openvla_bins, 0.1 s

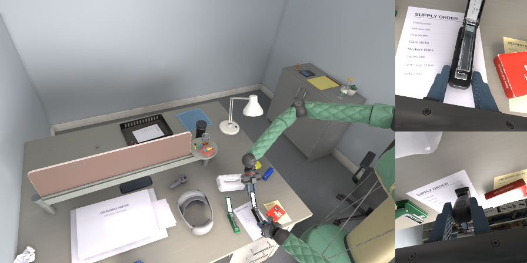R 331 377 1493, 11 98 16, 95 -15 26, 27. L 376 536 1424, -27 0 96, 95 -16 27, 35. Base. Camera 1345, 7 -73 -68

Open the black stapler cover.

128 128 128 128 128 128 112 128 128 128 128 128 128 130 128 128 128
